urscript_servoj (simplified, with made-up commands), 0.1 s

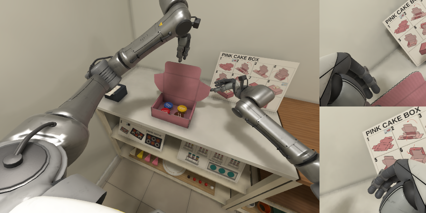R joints 51 33 -47 94 29 -41 104, 788 -4 1033, 20 84 -50, 97 -24 0, 51, tips 13 17 134, 25 84 135, 6 85 135, -11 86 131. L joints 70 43 -33 103 53 -103 50, 718 186 1188, -1 0 -100, -100 6 1, 20, tips 16 -33 134, 25 -69 135, 6 -70 135, -11 -70 131. Torso joints 728. Base. Head 25 43. Camera 132 34 1431, 66 30 -69, 42 -91 0
right: servoj([0.8872, 0.5782, -0.8232, 1.6428, 0.5075, -0.7230, 1.8201])
right: rq_move(129)
right: set_thumb([0.013, 0.017, 0.134])
right: set_index([0.025, 0.084, 0.135])
right: set_middle([0.006, 0.085, 0.135])
right: set_ring([-0.011, 0.086, 0.131])
left: servoj([1.2179, 0.7574, -0.5675, 1.7927, 0.9264, -1.8053, 0.8718])
left: rq_move(206)
left: set_thumb([0.016, -0.033, 0.134])
left: set_index([0.025, -0.069, 0.135])
left: set_middle([0.006, -0.070, 0.135])
left: set_ring([-0.011, -0.070, 0.131])
set_torso([0.728])
set_base([0.000, 0.000, 0.0000])
set_head([0.4282, 0.7543])

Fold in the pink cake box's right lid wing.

right: servoj([0.8981, 0.5390, -0.8378, 1.6252, 0.4630, -0.7335, 1.8478])
right: rq_move(130)
left: servoj([1.2486, 0.7062, -0.6079, 1.7466, 0.8756, -1.8116, 0.9276])
left: rq_move(230)
left: set_thumb([0.016, -0.038, 0.132])
left: set_index([0.024, -0.067, 0.134])
left: set_middle([0.006, -0.069, 0.135])
set_torso([0.730])
set_base([0.000, 0.000, -0.0001])
set_head([0.4260, 0.7545])
